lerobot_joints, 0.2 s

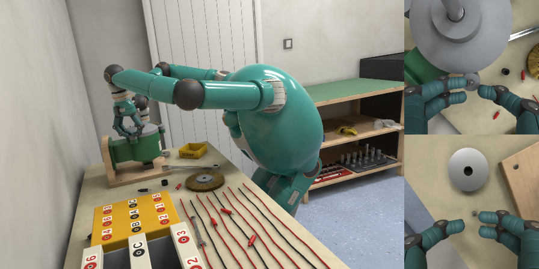R joints 128 61 -105 102 105 -68 -5, 516 -152 829, -1 0 -100, 39 92 -1, 18, tips 0 -18 130, 12 17 130, -12 17 130. L joints 121 48 -67 71 -77 101 -168, 580 84 983, -7 -11 -99, -75 67 -3, 14, tips 0 17 130, 12 -15 131, -12 -14 131. Torso joints 377. Base. Camera 578 1176 1282, -23 -93 -29, -96 27 -12
{"right_j1.pos": 127.9, "right_j2.pos": 61.1, "right_j3.pos": -105.4, "right_j4.pos": 101.6, "right_j5.pos": 104.5, "right_j6.pos": -68.1, "right_j7.pos": -5.5, "right_grip.pos": 14, "right_thumb_x.pos": 0.0, "right_thumb_y.pos": -18.1, "right_thumb_z.pos": 129.8, "right_index_x.pos": 11.5, "right_index_y.pos": 17.2, "right_index_z.pos": 130.3, "right_middle_x.pos": -11.5, "right_middle_y.pos": 16.9, "right_middle_z.pos": 130.3, "left_j1.pos": 121.0, "left_j2.pos": 47.6, "left_j3.pos": -67.0, "left_j4.pos": 71.3, "left_j5.pos": -76.8, "left_j6.pos": 100.8, "left_j7.pos": -168.3, "left_grip.pos": 11, "left_thumb_x.pos": 0.0, "left_thumb_y.pos": 16.9, "left_thumb_z.pos": 129.7, "left_index_x.pos": 11.5, "left_index_y.pos": -14.8, "left_index_z.pos": 130.9, "left_middle_x.pos": -11.5, "left_middle_y.pos": -14.0, "left_middle_z.pos": 130.6, "t1.pos": 376.6, "forward.pos": 0.0, "left.pos": 0.0, "turn_left.pos": 0.0}

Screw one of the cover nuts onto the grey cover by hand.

{"right_j1.pos": 127.8, "right_j2.pos": 61.0, "right_j3.pos": -105.4, "right_j4.pos": 101.6, "right_j5.pos": 104.5, "right_j6.pos": -68.1, "right_j7.pos": -5.5, "right_grip.pos": 14, "right_thumb_x.pos": 0.0, "right_thumb_y.pos": -18.3, "right_thumb_z.pos": 130.0, "right_index_x.pos": 11.5, "right_index_y.pos": 17.3, "right_index_z.pos": 130.3, "right_middle_x.pos": -11.5, "right_middle_y.pos": 17.0, "right_middle_z.pos": 130.2, "left_j1.pos": 121.5, "left_j2.pos": 48.0, "left_j3.pos": -68.0, "left_j4.pos": 71.7, "left_j5.pos": -76.1, "left_j6.pos": 100.0, "left_j7.pos": -162.2, "left_grip.pos": 10, "left_thumb_x.pos": 0.0, "left_thumb_y.pos": 15.9, "left_thumb_z.pos": 129.4, "left_index_x.pos": 11.5, "left_index_y.pos": -14.6, "left_index_z.pos": 130.8, "left_middle_x.pos": -11.5, "left_middle_y.pos": -14.0, "left_middle_z.pos": 130.7, "t1.pos": 377.0, "forward.pos": 0.0, "left.pos": 0.0, "turn_left.pos": 0.0}
